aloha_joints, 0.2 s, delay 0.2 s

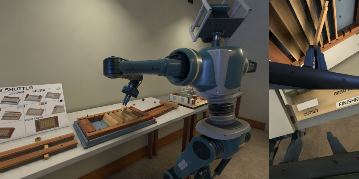R joints 74 89 -76 126 -92 89 32, 328 -374 162, 0 0 -100, 10 -100 0, 63. L joints 92 74 -106 126 -120 88 31, 391 370 126, 22 35 -91, 38 83 41, 5. Torso joints 424. Base. Camera -391 695 388, 87 -45 -19, -46 -89 0
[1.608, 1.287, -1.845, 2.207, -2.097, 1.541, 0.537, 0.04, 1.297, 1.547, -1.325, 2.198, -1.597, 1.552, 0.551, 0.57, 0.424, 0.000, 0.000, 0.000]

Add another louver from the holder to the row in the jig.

[1.567, 1.432, -1.824, 2.107, -2.113, 1.663, 0.769, 0.00, 1.297, 1.546, -1.325, 2.198, -1.598, 1.553, 0.552, 0.57, 0.424, 0.000, 0.000, 0.000]
